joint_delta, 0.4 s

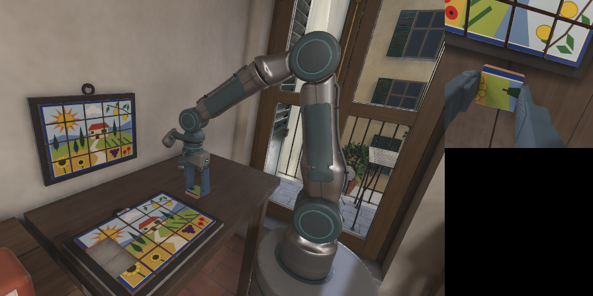R joints -6 8 121 -1 51 101, 443 39 914, 0 -1 -100, 100 -8 0, 55. Torso joints 46. Base. Camera 27 610 1332, 44 -83 -35, -86 -50 10

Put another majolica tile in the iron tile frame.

R361525465509517629494 B500500500
